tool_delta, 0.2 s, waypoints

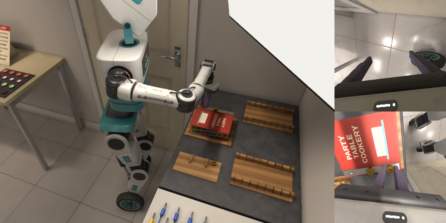R 199 941 1108, 0 100 0, -79 0 61, 25. L -415 1467 1481, -34 94 3, 94 34 -5, 128. Base. Camera 1860, -1 67 75, 100 2 0

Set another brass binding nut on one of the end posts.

R500500501500500524475 L500500500 B500500500
